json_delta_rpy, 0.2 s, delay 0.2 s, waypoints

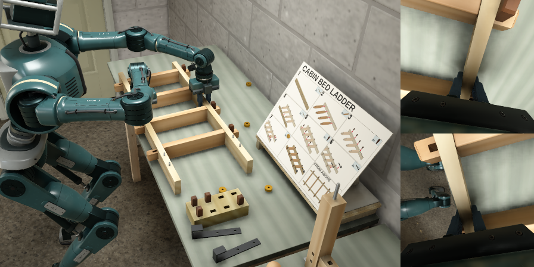R 358 -9 40, 0 -1 -100, 97 24 0, 21. L 605 53 43, 1 0 -100, 97 25 1, 21. Base. Camera 388 -1336 964, 11 79 -60, 99 -14 0

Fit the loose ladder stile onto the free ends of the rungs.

{"right": {"position": {"x": -1.0, "y": 0.8, "z": 3.1}, "rotation": {"roll": 0.5, "pitch": 0.0, "yaw": -0.4}, "grip": 0.00}, "left": {"position": {"x": -0.9, "y": 0.6, "z": 3.5}, "rotation": {"roll": -0.1, "pitch": 0.4, "yaw": -0.5}, "grip": 0.00}, "base": {"forward": 11.2, "left": 16.9, "turn_left": -2.6}}
